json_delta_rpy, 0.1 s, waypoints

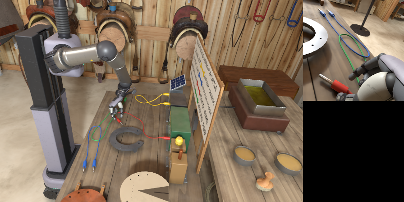R 369 -184 27, 28 -36 -89, -79 -62 1, 16, tips 13 19 104, 13 60 105, 5 36 63, -8 34 56. Base. Camera 563 -1122 759, -1 84 -54, 100 6 7

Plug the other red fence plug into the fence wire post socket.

{"arm": {"position": {"x": 3.4, "y": -3.9, "z": -15.8}, "rotation": {"roll": -0.1, "pitch": -0.3, "yaw": -0.1}, "thumb": {"thumb_x": -0.2, "thumb_y": -0.1, "thumb_z": 0.1}, "middle": {"middle_x": -0.1, "middle_y": 0.1, "middle_z": 0.3}, "ring": {"ring_x": -0.9, "ring_y": -0.1, "ring_z": 0.7}}, "base": {"forward": 0.0, "left": -0.3, "turn_left": 0.0}}
